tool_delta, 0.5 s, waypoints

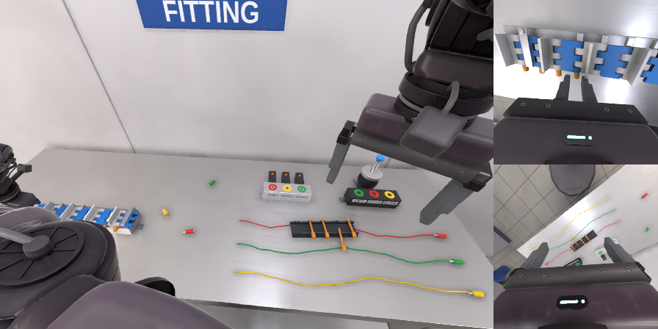R 179 227 184, 0 100 0, -82 0 57, 110. L -697 595 374, -17 98 1, 98 17 -9, 21. Base. Camera 670, 0 69 72, 100 0 0

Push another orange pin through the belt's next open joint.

R501499500500500500500 L502575443498500499506 B500500500
